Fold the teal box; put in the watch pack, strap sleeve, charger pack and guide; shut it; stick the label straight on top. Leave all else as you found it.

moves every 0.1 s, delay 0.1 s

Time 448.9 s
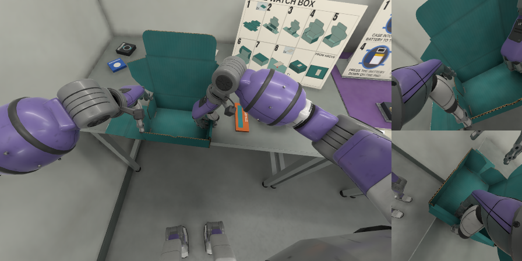C560 R517623329535593496408535514010t515535623i520560624m504562624r488559620e583577290 L464604330507600507493507400096t515512623i522394624m504393625r487393621e395567262 E494560

R499499500500500505500t500499500i500501500m500501500r500501500 L497509498503499500500
R499499501501500505500t500499499i500501499m500502500r500502500 L498508499503500500500
R500500501501501505500t500500499i500502500m500503500r500503500 L498509499503500500500
R499500500500501505500t500500499i500503500m500503500r500504500 L498509500503499500500
R499499500500500506500t500494500i500507500m500506500r500507501 L499510499503499500500
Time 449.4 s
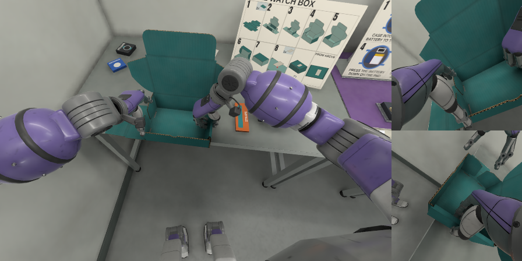C560 R516623330527596497405527515017t514531624i521562624m504563625r488561620e585578287 L463608330507599512494512401096t515512623i522394624m504393625r487393621e394569258 E494560

R499499500501500506500t501493500i500509500m500506500r500507501 L500510500503500500500
R500499500501500506500t501493501i500509501m500505501 L499511499502500500500
R500500500500500505500t501497501i501506501 L499510499502500500500
R501500500500500503500t500500501i500500501m500501501 L499507499
Ri500496500r500501500
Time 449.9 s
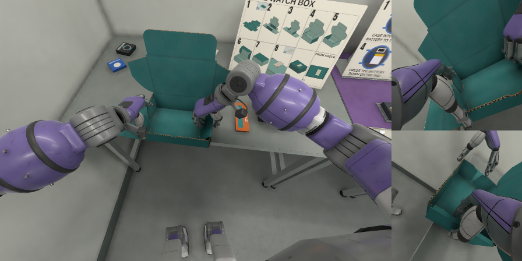C560 R515623330516599498402516515035t515523624i521573625m504571625r488569621e588579284 L462613329507598516495517402096t515512623i522394624m504393625r487393621e394571255 E494560

Ri500496500
hold
Ri500498500
hold
Ri500498500
hold
